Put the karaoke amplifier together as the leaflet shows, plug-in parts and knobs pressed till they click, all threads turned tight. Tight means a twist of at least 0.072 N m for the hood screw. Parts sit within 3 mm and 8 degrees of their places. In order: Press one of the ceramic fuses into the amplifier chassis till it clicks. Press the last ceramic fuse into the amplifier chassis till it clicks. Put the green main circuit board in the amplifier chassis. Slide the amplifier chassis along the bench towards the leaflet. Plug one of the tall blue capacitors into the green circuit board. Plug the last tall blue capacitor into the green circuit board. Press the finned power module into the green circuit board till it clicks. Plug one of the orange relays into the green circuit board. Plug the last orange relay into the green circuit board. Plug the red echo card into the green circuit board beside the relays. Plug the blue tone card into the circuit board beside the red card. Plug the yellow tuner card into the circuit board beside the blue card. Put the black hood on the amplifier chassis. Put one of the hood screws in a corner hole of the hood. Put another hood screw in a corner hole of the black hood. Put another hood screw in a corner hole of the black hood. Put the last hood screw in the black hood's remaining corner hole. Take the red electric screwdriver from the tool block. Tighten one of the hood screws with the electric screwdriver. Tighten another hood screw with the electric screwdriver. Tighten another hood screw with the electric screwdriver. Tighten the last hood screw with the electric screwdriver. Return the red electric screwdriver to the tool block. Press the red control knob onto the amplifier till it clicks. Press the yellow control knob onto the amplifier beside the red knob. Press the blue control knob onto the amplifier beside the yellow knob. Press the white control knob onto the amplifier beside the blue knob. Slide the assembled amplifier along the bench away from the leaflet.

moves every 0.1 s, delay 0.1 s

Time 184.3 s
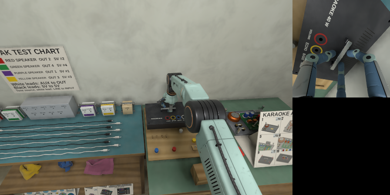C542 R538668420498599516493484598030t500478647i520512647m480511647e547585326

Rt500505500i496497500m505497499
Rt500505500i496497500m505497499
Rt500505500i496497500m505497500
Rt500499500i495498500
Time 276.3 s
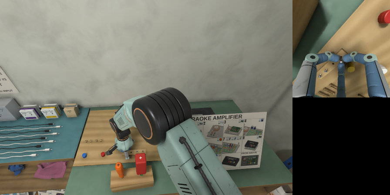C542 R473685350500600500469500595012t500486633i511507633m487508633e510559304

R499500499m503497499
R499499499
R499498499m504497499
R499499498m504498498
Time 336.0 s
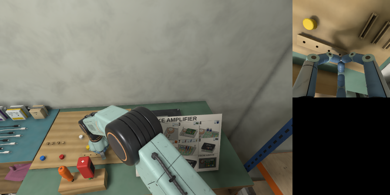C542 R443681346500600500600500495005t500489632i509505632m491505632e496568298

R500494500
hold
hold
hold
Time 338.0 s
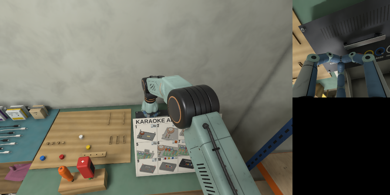C542 R514663391500600498570499429005t500489632i509505632m490505632e535562316

R561496491499515499500
R561497487500514499500
R559497482500514499500t500502499m503499498
R555497480499513499500i498499499
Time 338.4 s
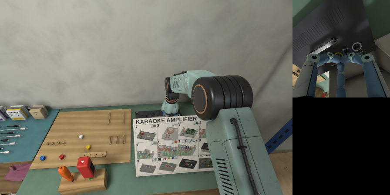C542 R541661386500600498553498415001t500491631i507504631m492503631e548553313

R548498480499511499500t500503501i497499501m503499501
R538500483499508499500t500503501
R523503489499505500500t500504501i497498501m504499501
R512507494499503500500t500501499i498499499m502499499
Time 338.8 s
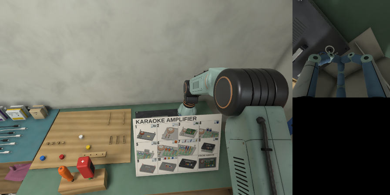C541 R557661379500600497541497409000t500492633i506504634m493504634e557548310

R505512498500501499500t500503498i496497497m504498497
R501509499t500504497i495497496m505498496
Rt500504498m505498497
R500500500
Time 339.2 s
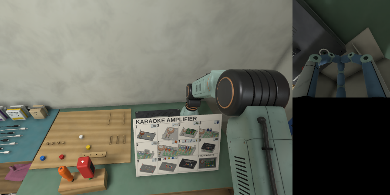C542 R559664378500600497540497408000t500492633i506504634m493504634e557549311

R500499500
R499491500500499500500t500501498i498498497m502499497
R498480501499498500500t500495499i504502499m497502499
R495467503497493500500t500491500i508504499m492505499
R490457506496487501500t500491500i509505500m492505500
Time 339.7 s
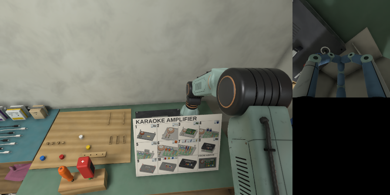C542 R558658378501600496543496410003t500490633i508504632m492504632e556546309

R484451511493480502500
R479449514491474502500
R476453515489471503500
R476461514489471505500
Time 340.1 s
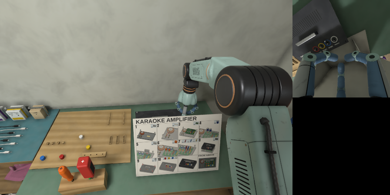C542 R550636383501599486570489430019t500482633i515509633m485509633e552548310

R482472512491477505500
R487482508494483504500
R493492504496491502500
R497498502498497501500
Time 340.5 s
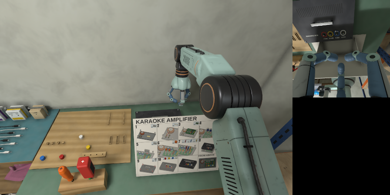C542 R543625386502597475589487456020t500482633i516509633m484509633e549557316

hold
hold
R499509499503497501500t500497500i503502500m497502500
R497519499506493502500t500495500i504503500m496503500
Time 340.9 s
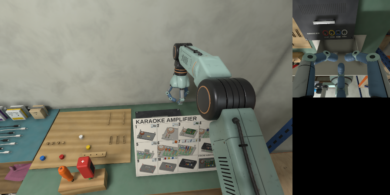C542 R543626387501597475590488458020t500482633i516509633m484509633e549557316

R496529498509490502500
R495539498511488503500i502501500
R495547498511488503500
R496552499511488502500
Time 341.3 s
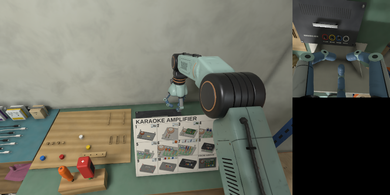C541 R541640387501599488596496471029t500477633i519511633m481511633e549550312

R497549499509491501500
R497543499506494501500
R499533500504496500500
R500521500
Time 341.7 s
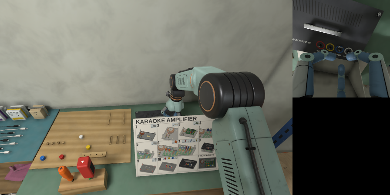C542 R539661386500600499599500483029t500477633i520511633m480512633e548553313

R500511499
R500503500
hold
hold
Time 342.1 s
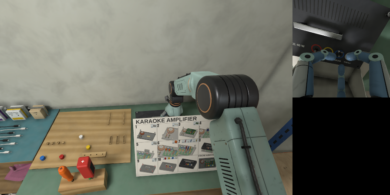C542 R539665386500600500599500484029t500477633i520511633m480512633e548554314

R500505500
R500511500
R500513500
R500512500
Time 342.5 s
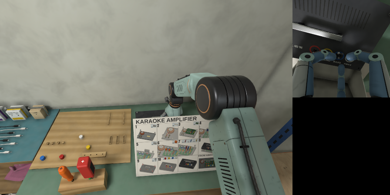C542 R539668386500600500599500484029t500477633i520511633m480512633e547556315

R500509500
R500506500
R500505500
R500506500t500501500i499500500m501499500
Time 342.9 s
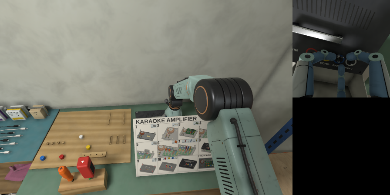C542 R539672386500600500599500484029t500477633i520511633m480512633e547558316

R501504500
R502501501
R502500501t500503499i497498498m503498498
R502500500t500503500i498498500m502499500
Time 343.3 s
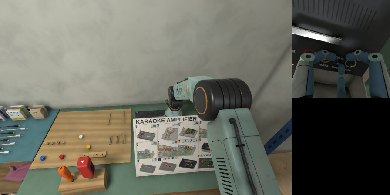C542 R540673387500600500599500484025t500480632i518511632m482510632e548559317

R503500500t500502499i498498499m503498499
Rt500502501i498499501m502499501
R502500501t500501499i498499499m502499499
R503500501t500502501i498499501m501499501
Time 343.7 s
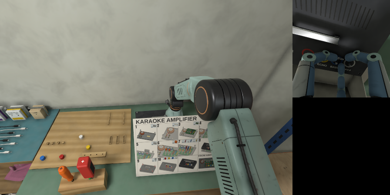C542 R541673387500600500599500484020t500482632i516509632m485509632e548559317

R503500500t500501499i498499499m502499499
R502500500t500503501i498499501m502499501
R502500500t500501499i498499499m503499499
R502500500t500501501i499499501m501500501
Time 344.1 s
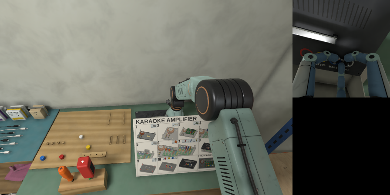C542 R542673387500600500599500484015t500484632i514508632m487508632e549559317

Rt500501499i498499499m502499499
Rt500499500i500500501m499500500
Rt500501500m499500500
Rt500500501
hold
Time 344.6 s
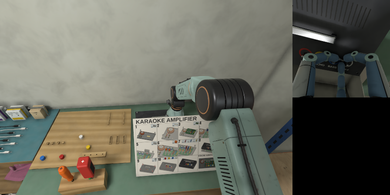C542 R542673387500600500599500484015t500484633i513508633m487508632e549559317

hold
R499500501
R497500501t500505500i495497500m504498501
hold
Rt500505500m504498500
Rt500505500i495497500m505497500
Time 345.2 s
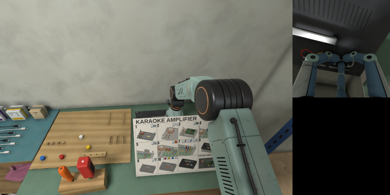C542 R542673387500600500599500484007t500489633i510505633m489506633e548559317

Rt500505500i495497500m505497500
Rt500501499i499499499m501499499
Rt500502497i496498496m504498496
Rt500503496i495497494m505497494
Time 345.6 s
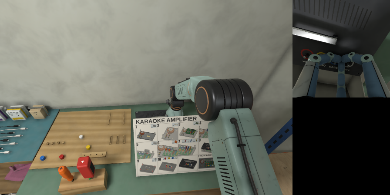C541 R542673387500600500599500484003t500491633i508504634m491505634e548559317

Rt500503498i495498496m505497496
hold
hold
R500497500
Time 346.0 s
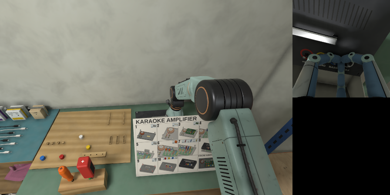C542 R542673387500600500599500484002t500491632i507504632m491505633e548559317

R500494500
R500492500
R500492500
R500491500
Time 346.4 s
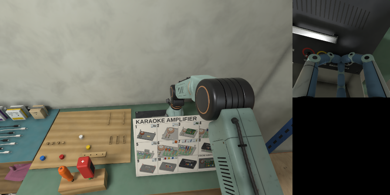C542 R542670387500600500599500484002t500491632i507504632m491505633e549557316

R500490500
R500488500
R500489500
R500493500
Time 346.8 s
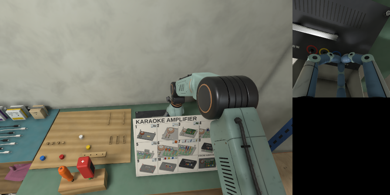C542 R542665387500600500599500484002t500491632i507504632m491505633e549555314

hold
hold
hold
R493495500500496500500
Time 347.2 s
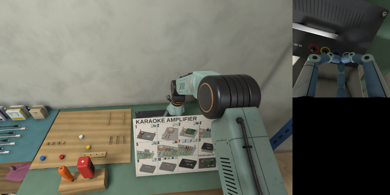C542 R542664387500600500599500484002t500491632i507504632m491505633e549554314

R484490500500490501500
R470489499500480500500
R457492499500472500500
R447494499500466500500
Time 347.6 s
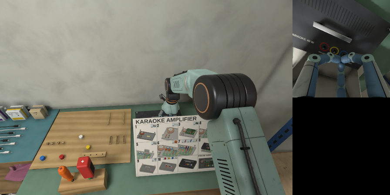C541 R529660387500600500599500512002t500491632i507504632m491505633e543553313

R441495499499462500500
R439497499499460500500
R439498499500460501500
R440499499500461501500
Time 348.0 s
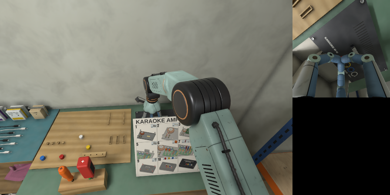C542 R503658386500600500575500566002t500491632i507504632m491505633e530558313

R439500499500461501500
R444501499500464501500
R451502500500468501500
R463502500500475501500
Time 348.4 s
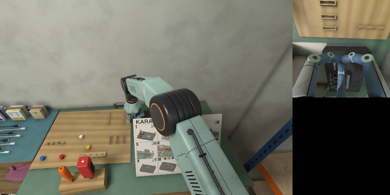C542 R478658385500600500530500596002t500491632i507504632m491505633e517568313

R475502500500484500500
R488501500500492500500
hold
R500500500
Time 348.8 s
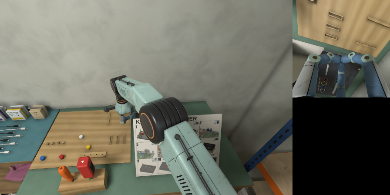C542 R471659385500600500514500599002t500491632i507504632m491505633e513573313

hold
hold
B500503500
B500507500
B500513500
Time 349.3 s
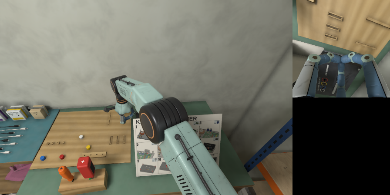C542 R471659385500600500515500599002t500491632i507504632m491505633e513573313

B499518500
B499522500
Ri496499498m505498496 B499526500
B499529500
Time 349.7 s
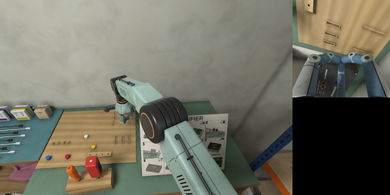C541 R471659385500600500515500599002t500491632i507504632m491505633e513573313

B499533500
B499534500
B499535500
B498536501
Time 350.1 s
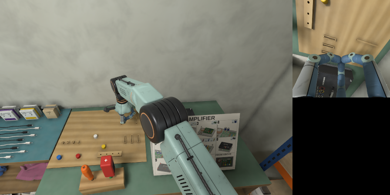C542 R471659385500600500515500599002t500491632i507505633m492505632e515573313

B498536501
B499535500
B499534500
B499531500
